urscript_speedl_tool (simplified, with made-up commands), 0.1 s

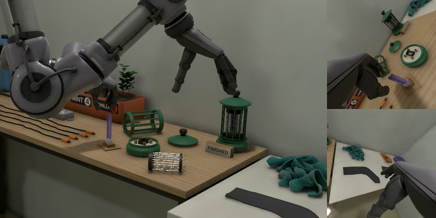R 95 222 1047, 0 100 0, 99 0 15, 96, tips 15 -12 123, 26 105 124, 5 106 125, -16 106 122, -40 102 103. L -186 414 1598, -6 96 27, -84 10 -53, 34, tips 15 -22 124, 23 -71 126, 5 -71 125, -13 -72 122, -33 -72 109. Base. Camera 1362, 1 25 97, 100 -4 0

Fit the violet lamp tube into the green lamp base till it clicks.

right: speedl(in_tool([0.000, 0.000, 0.000, 0.00, 0.00, 0.00]), a=5)
right: rq_move(0)
right: set_thumb([0.000, 0.000, 0.000])
right: set_index([0.000, 0.000, 0.000])
right: set_middle([0.000, 0.000, 0.000])
right: set_ring([0.000, 0.000, 0.000])
right: set_little([0.000, 0.000, 0.000])
left: speedl(in_tool([0.000, 0.000, 0.000, 0.00, 0.00, 0.00]), a=5)
left: rq_move(166)
left: set_thumb([0.000, 0.000, 0.000])
left: set_index([0.000, 0.000, 0.000])
left: set_middle([0.000, 0.000, 0.000])
left: set_ring([0.000, 0.000, 0.000])
left: set_little([0.000, 0.000, 0.000])
set_base([-0.007, -0.006, -0.08])
